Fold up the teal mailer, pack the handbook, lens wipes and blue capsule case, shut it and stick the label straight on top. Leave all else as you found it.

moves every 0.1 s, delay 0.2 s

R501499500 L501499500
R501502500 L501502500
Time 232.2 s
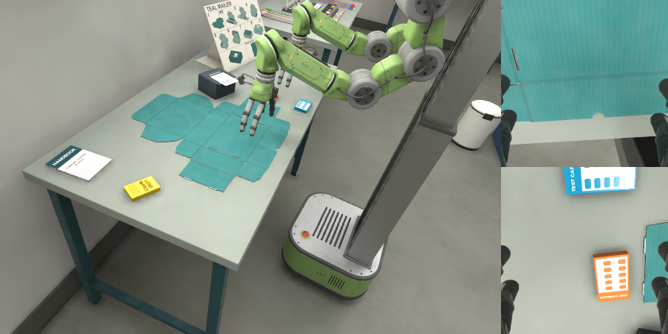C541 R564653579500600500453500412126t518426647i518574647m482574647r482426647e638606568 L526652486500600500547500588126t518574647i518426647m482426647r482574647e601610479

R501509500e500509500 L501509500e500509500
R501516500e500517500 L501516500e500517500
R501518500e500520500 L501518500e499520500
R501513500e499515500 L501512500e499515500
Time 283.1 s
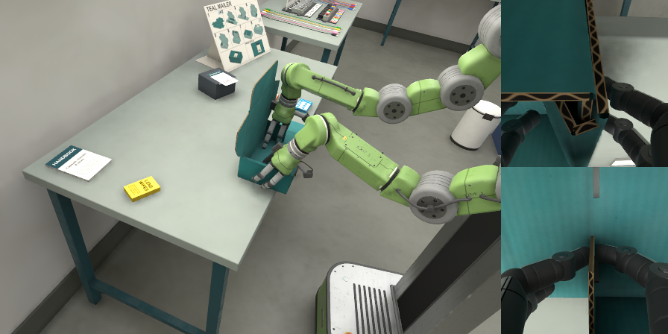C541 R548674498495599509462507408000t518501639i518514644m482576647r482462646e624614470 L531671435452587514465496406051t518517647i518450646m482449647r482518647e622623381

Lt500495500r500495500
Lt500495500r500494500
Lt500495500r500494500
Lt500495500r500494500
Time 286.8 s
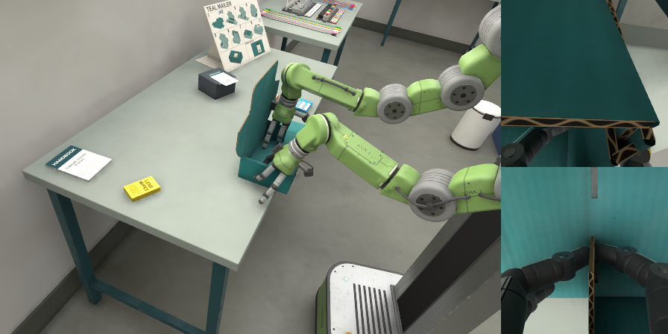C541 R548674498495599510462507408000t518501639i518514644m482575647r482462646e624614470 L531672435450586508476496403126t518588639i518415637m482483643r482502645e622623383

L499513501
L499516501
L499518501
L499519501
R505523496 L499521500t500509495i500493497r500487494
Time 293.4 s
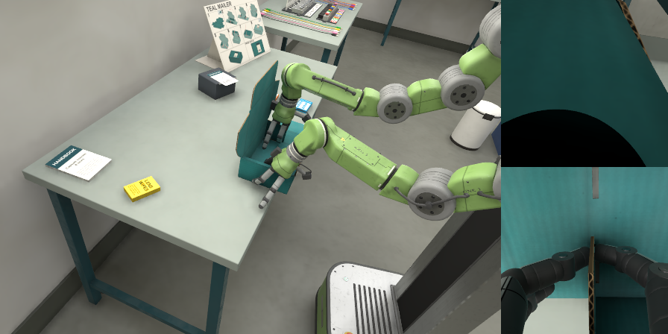C541 R548674498495599510461507408000t518501639i518514644m482576647r482462646e624614470 L531676436451587508477497403126t518601631i518397628m482486642r482506648e621623383

hold
R504524496
hold
hold
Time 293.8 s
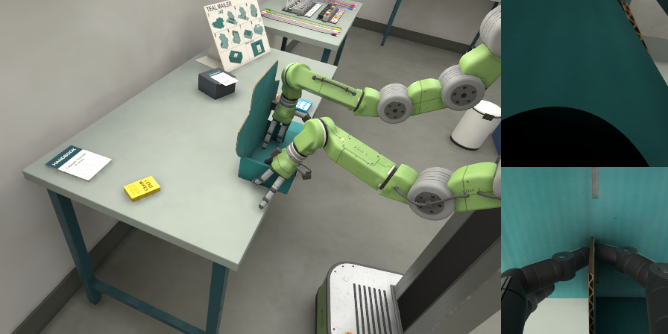C541 R548674498495599510461507408000t518501639i518514644m482576647r482462646e624614470 L531676436451587509478497403126t518601631i518397628m482487641r482506648e621623383

L500517497
L500513496
L500512497500501499500
L500512497502501498500
hold
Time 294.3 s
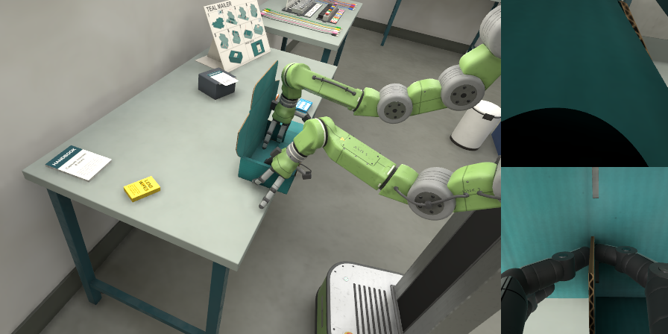C541 R548674498495599509462507408000t518501639i518514644m482576647r482462646e624614471 L531676436451587508478497403126t518601631i518397628m482486641r482506648e621623383

R505523496 L499512497501502499500
Li500498499
Li500497498
L500513497
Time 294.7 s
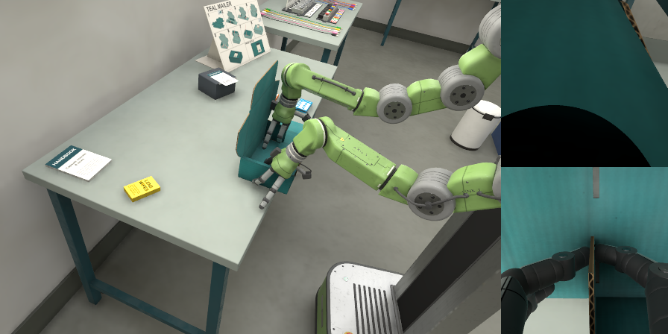C541 R548674498495599509462507408000t518501639i518514644m482577647r482462646e624614471 L531676436452587510478499402126t518601631i518399629m482486642r482506648e621623383

L500515497i500501500
R504523495 L500518497
L500521497
L500524496
R504523496 L500526496
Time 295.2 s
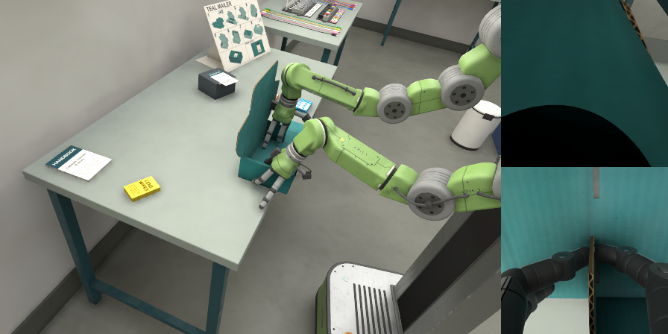C541 R548674498495599510462507408000t518501639i518514644m482577647r482462646e624614470 L531676436451587509478498402126t518601631i518398629m482487641r482506648e621623383

L500527496i500499499
R504524496 L500528495i500498498r500486494
L500528495
Lr500485494
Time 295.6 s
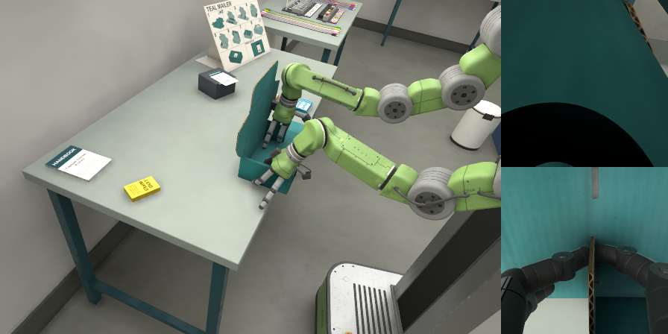C541 R548674498495599510461507408000t518501639i518514644m482576647r482462646e623614470 L531676436452587510478499402126t518601631i518398629m482487641r482507648e621623383

L500529495
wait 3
R504525496
hold
hold
R504516496 L500526495
R504510497 L501523495
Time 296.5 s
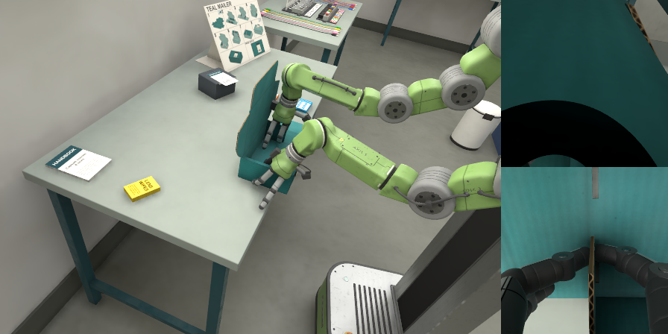C541 R548674498494599510461507408000t518501639i518514644m482576647r482462646e623614471 L531677437452587510478499402126t518601631i518398629m482488641r482508648e620623383

R503508497m500503498 L501522495
Rm500507495
Rt500509493
Rt500508493
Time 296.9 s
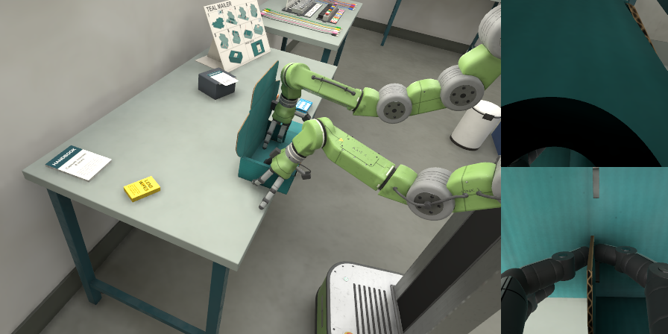C541 R548674498497599511461509408000t518500639i518514644m482577646r482462646e623614470 L531677436452587510478499402126t518601631i518398629m482488641r482508648e621623383

Rt500492500i500505499m500497500r500490500
Rt500483502i500511501r500484500
Rt500475507i500518504r500485500
Rt500473506i500518504r500489500
